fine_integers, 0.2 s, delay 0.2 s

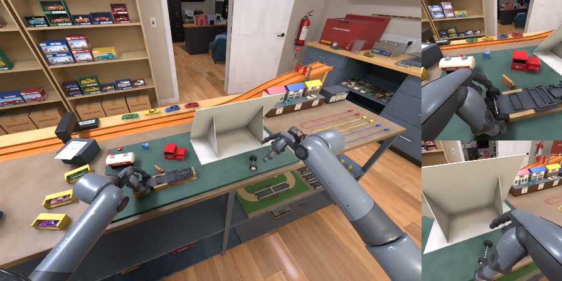R 673 -38 146, -8 63 -77, 100 3 -7, 59, tips 17 -4 124, 28 97 125, 6 44 75, -13 40 67. L 450 393 52, 33 -42 -85, -71 -70 7, 45, tips 17 -5 124, 27 -88 125, 6 -44 72, -13 -40 64. Base. Camera 131 25 618, 73 23 -65, 29 -96 0
67263,-3844,14643,-17916,-18083,-5661,5876,1710,-449,12368,2822,9748,12466,560,4406,7530,-1308,4008,6720,44985,39309,5154,25802,-10411,6969,4460,1681,-469,12371,2728,-8776,12523,560,-4382,7209,-1317,-4029,6392,0,0,0

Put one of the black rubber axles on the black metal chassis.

67245,-3862,14653,-17916,-18083,-5661,5931,1695,-517,12396,2813,9753,12464,560,4354,7603,-1301,4009,6763,45000,39317,4951,25802,-10413,6972,4384,1711,-525,12378,2734,-8741,12530,560,-4378,7248,-1312,-4028,6431,0,0,0
